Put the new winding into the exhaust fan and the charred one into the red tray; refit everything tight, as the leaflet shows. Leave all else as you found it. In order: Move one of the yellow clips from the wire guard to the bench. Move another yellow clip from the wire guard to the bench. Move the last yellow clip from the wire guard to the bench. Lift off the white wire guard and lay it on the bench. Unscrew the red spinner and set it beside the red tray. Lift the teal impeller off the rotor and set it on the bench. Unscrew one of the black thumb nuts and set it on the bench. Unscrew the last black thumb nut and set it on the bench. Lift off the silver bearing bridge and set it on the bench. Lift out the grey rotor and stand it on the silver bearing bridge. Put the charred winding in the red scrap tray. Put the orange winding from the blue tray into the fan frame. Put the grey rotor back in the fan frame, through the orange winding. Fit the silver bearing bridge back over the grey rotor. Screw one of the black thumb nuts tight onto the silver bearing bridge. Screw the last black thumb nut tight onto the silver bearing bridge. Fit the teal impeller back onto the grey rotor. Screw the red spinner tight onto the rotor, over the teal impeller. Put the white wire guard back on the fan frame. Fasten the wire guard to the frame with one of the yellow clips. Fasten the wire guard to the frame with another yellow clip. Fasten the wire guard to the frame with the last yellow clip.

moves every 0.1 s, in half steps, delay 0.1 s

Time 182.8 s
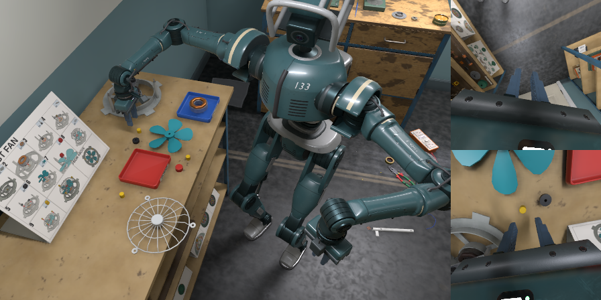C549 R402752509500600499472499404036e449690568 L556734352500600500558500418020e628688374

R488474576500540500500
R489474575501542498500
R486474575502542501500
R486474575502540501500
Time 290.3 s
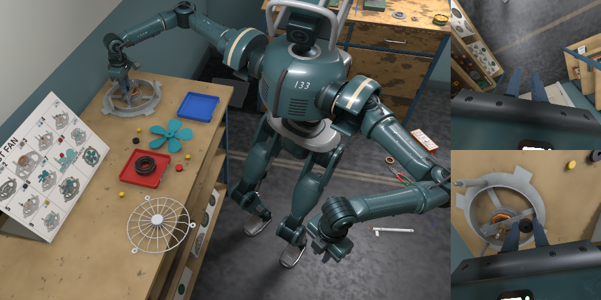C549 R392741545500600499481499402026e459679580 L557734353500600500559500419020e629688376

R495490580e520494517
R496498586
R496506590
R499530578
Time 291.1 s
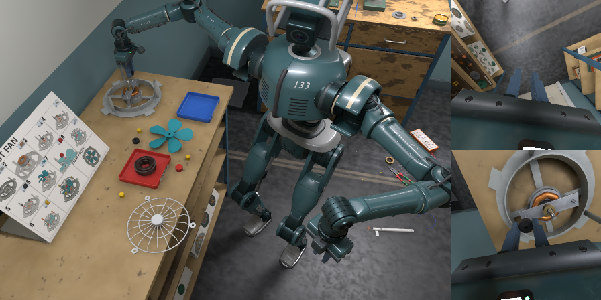C549 R391747575500600499481499402026e464677584 L557734353500600500559500419020e629688376

hold
R500500500
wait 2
R500504500
R501510498502502501500
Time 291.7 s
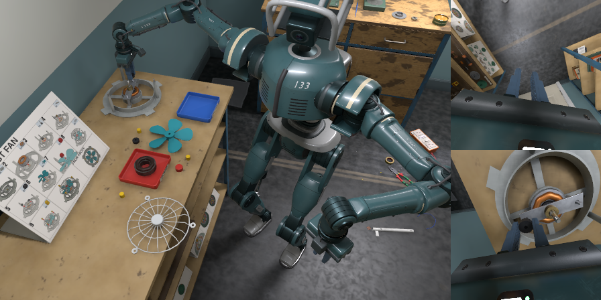C549 R391749575500600499481499402026e464677584 L557734353500600500559500419020e629688376

R501512498
R500510500
R500510500
R500512500
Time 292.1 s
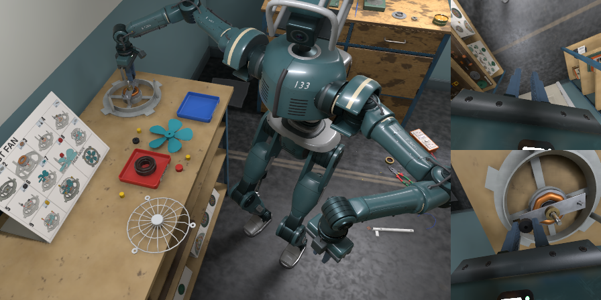C549 R391751575499600500480500402026e464677584 L557734353500600500559500419020e629688376

R500510500
hold
hold
hold
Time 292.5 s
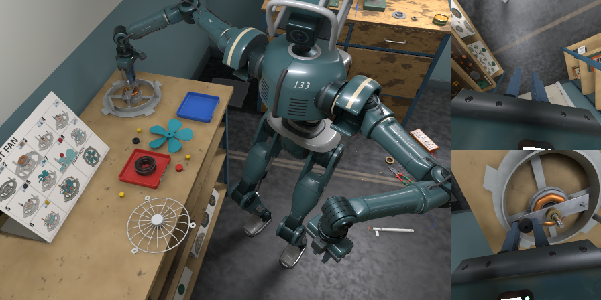C549 R391753575499600500480500402026e463678584 L557734353500600500559500419020e629688376

R500502500
R500506500500508500500
R500506500500546500500
R500502500500588500500
R500502500498612499500
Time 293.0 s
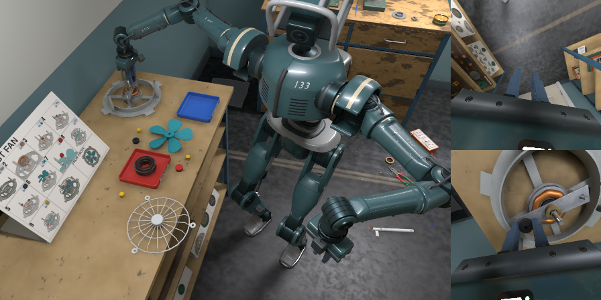C549 R391754575499600500460500408026e463678584 L557734353500600500559500419020e629688376

R500502500498616499500
R500502500500616500500e500502500
R500502500499616502500
R500502500499616502500
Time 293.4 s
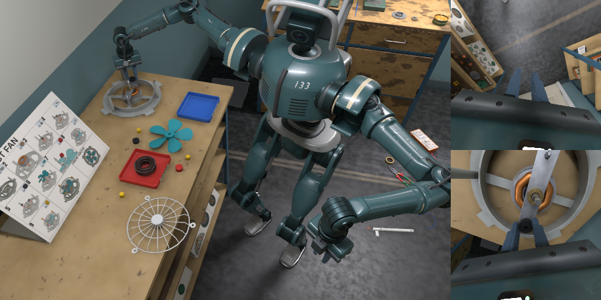C549 R391754575500600500405500467026e463677583 L557734353500600500559500419020e629688376

R502502501499616502500
R502502501499618502500
R502502501499618502500
R502502501499616502500e503498502
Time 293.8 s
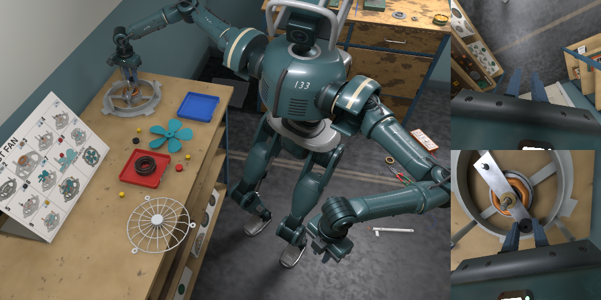C549 R391754575500600500413500549026e462676583 L557734353500600500559500419020e629688376

R502502501502616501500
R502502501502616501500
R502502501500616500500
R502502501500616500500
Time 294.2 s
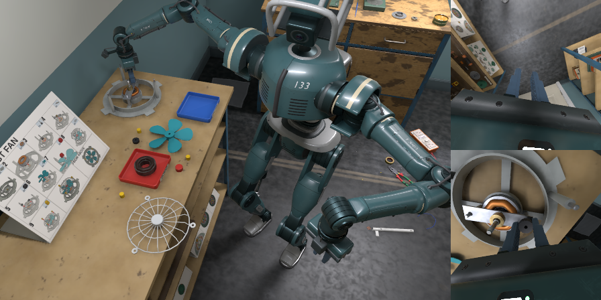C549 R391754575500600500477500597026e462676583 L557734353500600500559500419020e629689376

R502502501502616501500
R502502501500616500500e500498500
R502502501500616500500
R502502501500618500500
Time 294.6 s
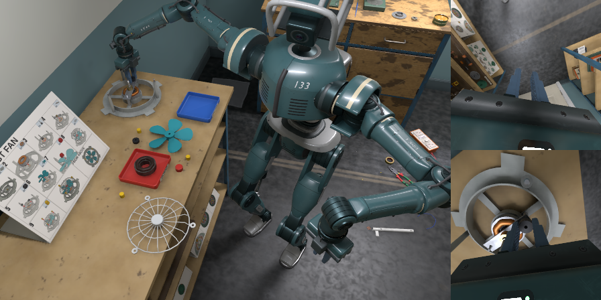C549 R391754575500600500557500582026e462674582 L557734353500600500559500419020e629688376

R502502501500618500500
R503502499500616500500
R503502499500616500500e500498500
R502502501500616500500
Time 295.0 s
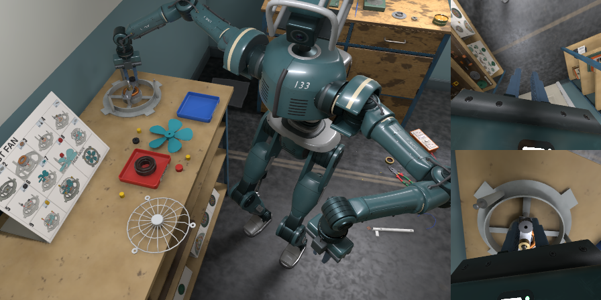C549 R391754575500600500599500513026e462673581 L557734353500600500559500419020e629688376

R500502500500616500500
R500502500500616500500
R500502500500610500510
R500502500500570500508
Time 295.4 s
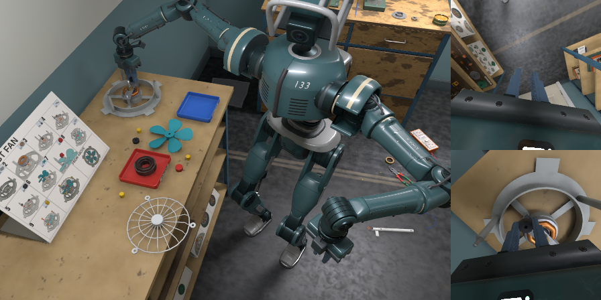C549 R391754575500600500577500436026e461673581 L557734353500600500559500419020e629688376

R500502500500528500500
hold
hold
hold
R500500500500454500500
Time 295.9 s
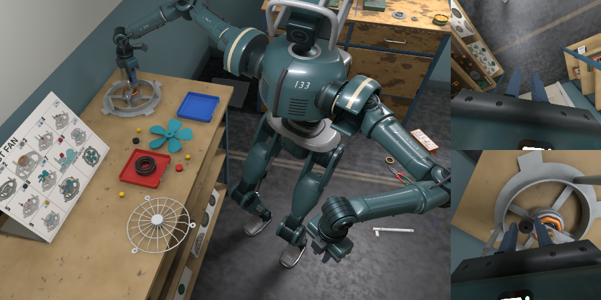C549 R391754575500600500561500421034e461672581 L557734353500600500559500419020e629688376

R500500500500406500500
R501500498500384500500e503512506
R500500500500384500500
R500500500500384500500
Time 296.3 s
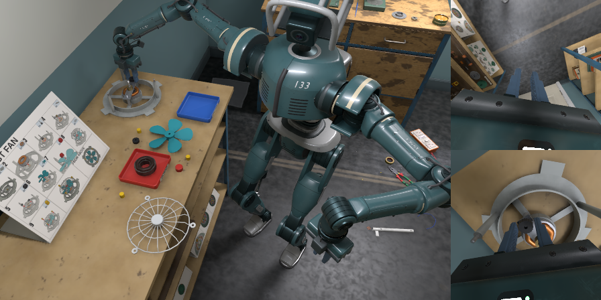C549 R391754575500600500593500462034e461673581 L557734353500600500559500419020e629688376

R501500503500384500500
R500500500500384500500
R500500500500384500500
R500500500500384500500
